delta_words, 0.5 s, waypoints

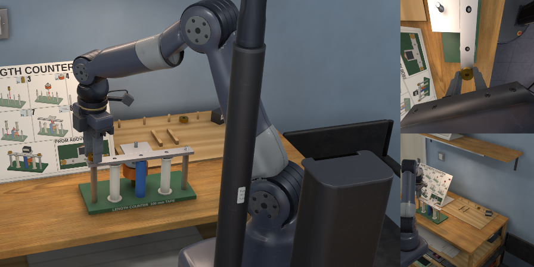R -208 796 1394, 0 100 0, 63 0 -78, 28. Base. Camera 1805, 3 46 89, 100 -6 0

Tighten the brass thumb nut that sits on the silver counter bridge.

R up 1 away 1 cw 55 close 27 B500500500
